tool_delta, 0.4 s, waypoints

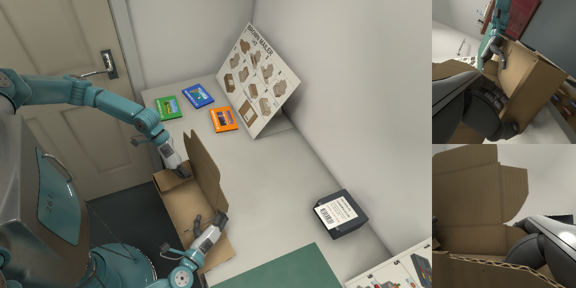R -4 907 388, -1 50 86, 84 -47 28, 53, tips 31 20 123, 21 90 125, 4 85 126. L -102 874 552, 36 93 12, -48 7 88, 36, tips 15 -21 124, 21 -72 125, 4 -72 125. Base. Camera 1781, 2 79 61, 100 -2 0

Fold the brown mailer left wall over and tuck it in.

R493492509500497498511t483488501i500496500m500500500 L500496506494492503498t500501500i500499500m500504500 B500500500
